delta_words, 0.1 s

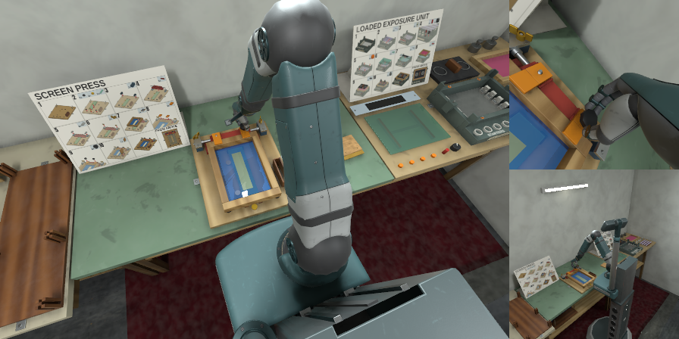R -43 696 598, 10 99 -5, -40 9 91, 23, tips 9 26 124, 24 64 125, 7 65 125. Base. Camera 766, 0 87 50, 100 0 0

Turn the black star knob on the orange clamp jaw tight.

R right 2 up 1 tipaway 0 close 15t513530489i498488496m499485494 B500500500
